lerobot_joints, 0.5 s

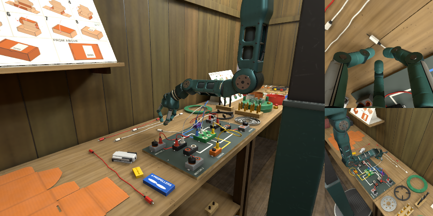R joints 0 -7 95 30 -33 142, 473 38 68, 33 7 -94, -88 -33 -33, 19, tips 0 -18 153, 15 9 152, -15 9 152. Torso joints 795. Base. Camera -172 689 396, 69 -68 -27, -71 -71 -3
{"j1.pos": 0.4, "j2.pos": -6.8, "j3.pos": 94.7, "j4.pos": 29.6, "j5.pos": -33.3, "j6.pos": 141.9, "grip.pos": 13, "thumb_x.pos": 0.0, "thumb_y.pos": -17.7, "thumb_z.pos": 152.7, "index_x.pos": 15.3, "index_y.pos": 8.8, "index_z.pos": 152.2, "middle_x.pos": -15.0, "middle_y.pos": 8.7, "middle_z.pos": 152.2, "t1.pos": 795.4, "forward.pos": 0.0, "left.pos": 0.0, "turn_left.pos": 0.0}

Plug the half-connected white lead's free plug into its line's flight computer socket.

{"j1.pos": 0.5, "j2.pos": -5.5, "j3.pos": 90.7, "j4.pos": 31.0, "j5.pos": -30.5, "j6.pos": 142.8, "grip.pos": 12, "thumb_x.pos": 0.0, "thumb_y.pos": -17.7, "thumb_z.pos": 152.7, "index_x.pos": 15.4, "index_y.pos": 8.5, "index_z.pos": 152.2, "middle_x.pos": -15.2, "middle_y.pos": 8.3, "middle_z.pos": 152.3, "t1.pos": 795.3, "forward.pos": 0.1, "left.pos": 0.0, "turn_left.pos": 0.0}
